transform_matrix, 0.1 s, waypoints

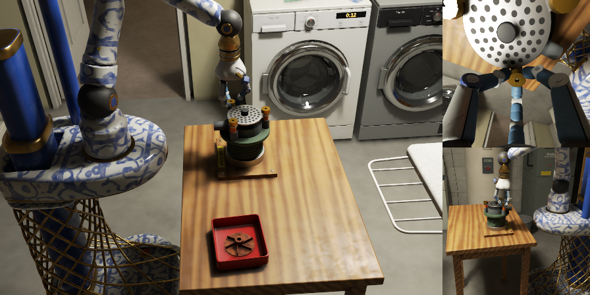R 440 80 988, 0 1 -100, -100 7 0, 19, tips 0 -17 146, 17 8 146, -14 10 146. Base. Camera 410 -1196 1784, -1 80 -61, 100 -3 -4
matrix: -0.072 -0.997 -0.004 0.440 -0.997 0.072 0.010 0.080 -0.009 0.005 -1.000 0.988; gripper: 0.019; thumb: 0.000 -0.017 0.146; index: 0.017 0.008 0.146; middle: -0.014 0.010 0.146
base: 0.000 0.000 0.000

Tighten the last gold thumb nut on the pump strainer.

matrix: -0.076 -0.997 -0.004 0.440 -0.997 0.076 0.011 0.080 -0.011 0.004 -1.000 0.988; gripper: 0.005; thumb: 0.000 -0.018 0.146; index: 0.017 0.008 0.147; middle: -0.014 0.011 0.146
